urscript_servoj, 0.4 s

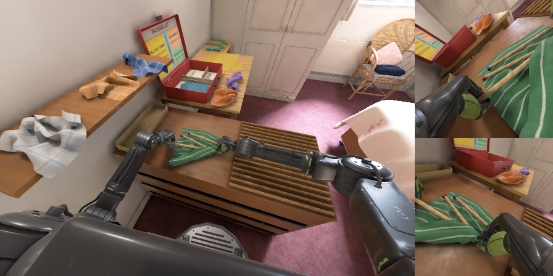R joints 67 23 -99 88 33 -39 89, 512 45 720, -7 40 -91, 98 19 1, 0, tips 15 37 126, 22 50 126, 4 47 126, -12 47 122, -28 49 109. L joints 7 27 -5 105 23 -65 6, 499 295 717, 10 2 -99, -99 9 -10, 0, tips 15 -40 123, 21 -49 125, 4 -51 124, -12 -45 121, -27 -49 110. Torso joints 351. Base. Head 12 50. Camera 98 17 1315, 63 13 -77, 21 -98 0
servoj([1.1644, 0.3947, -1.7219, 1.5387, 0.5769, -0.6787, 1.5542]) # right
rq_move(255) # right
set_thumb([0.015, 0.037, 0.126]) # right
set_index([0.022, 0.050, 0.126]) # right
set_middle([0.004, 0.047, 0.126]) # right
set_ring([-0.012, 0.047, 0.122]) # right
set_little([-0.028, 0.049, 0.109]) # right
servoj([0.1234, 0.4728, -0.0867, 1.8250, 0.3984, -1.1373, 0.1086]) # left
rq_move(255) # left
set_thumb([0.015, -0.040, 0.123]) # left
set_index([0.021, -0.049, 0.125]) # left
set_middle([0.004, -0.051, 0.124]) # left
set_ring([-0.012, -0.045, 0.121]) # left
set_little([-0.027, -0.049, 0.110]) # left
set_torso([0.351])
set_base([0.000, 0.000, 0.0000])
set_head([0.2083, 0.8722])

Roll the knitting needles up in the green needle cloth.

servoj([1.1651, 0.3969, -1.7226, 1.5390, 0.5785, -0.6779, 1.5527]) # right
set_thumb([0.015, 0.049, 0.121]) # right
set_index([0.021, 0.043, 0.123]) # right
set_middle([0.004, 0.044, 0.125]) # right
set_little([-0.028, 0.048, 0.109]) # right
servoj([0.1155, 0.4867, -0.0730, 1.8211, 0.4175, -1.1202, 0.0960]) # left
rq_move(254) # left
set_thumb([0.017, -0.052, 0.119]) # left
set_index([0.020, -0.039, 0.122]) # left
set_middle([0.004, -0.049, 0.123]) # left
set_ring([-0.013, -0.046, 0.121]) # left
set_little([-0.027, -0.050, 0.110]) # left
set_base([0.000, 0.000, -0.0002])
set_head([0.2061, 0.8725])
